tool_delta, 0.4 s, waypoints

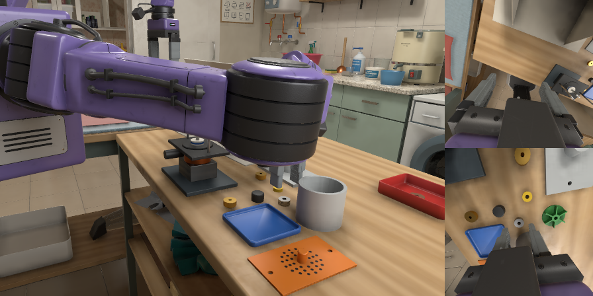R 139 269 633, 0 100 0, 88 0 48, 42. L -170 69 1006, 0 100 0, 68 0 -74, 94. Base. Camera 328, 1 31 95, 100 -2 0

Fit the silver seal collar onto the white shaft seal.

R501501544500500500500 L500500500 B500500500
